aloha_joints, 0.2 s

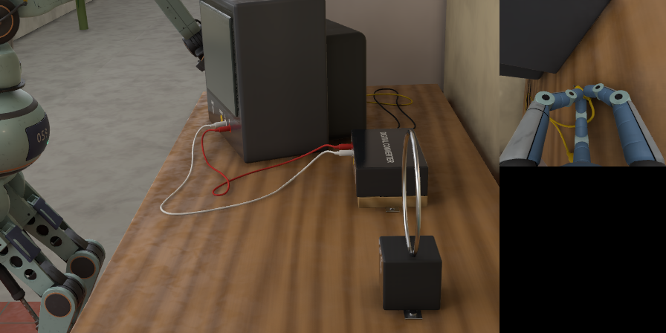R joints -42 63 73 -71 69 -39, 541 251 15, 53 -64 -56, -35 44 -83, 4, tips 0 -7 143, 11 3 145, -11 3 145. Torso joints 252. Base. Camera 765 -1733 569, -10 93 -35, 99 8 -6
[-0.730, 1.103, 1.281, -1.238, 1.203, -0.684, 0.03, 0.000, -0.007, 0.143, 0.011, 0.003, 0.145, -0.011, 0.003, 0.145, 0.252, 0.000, 0.000, 0.000]

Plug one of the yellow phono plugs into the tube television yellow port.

[-0.730, 1.100, 1.282, -1.238, 1.203, -0.685, 0.00, 0.000, -0.010, 0.144, 0.005, 0.003, 0.143, -0.005, 0.003, 0.143, 0.252, 0.000, 0.000, 0.000]
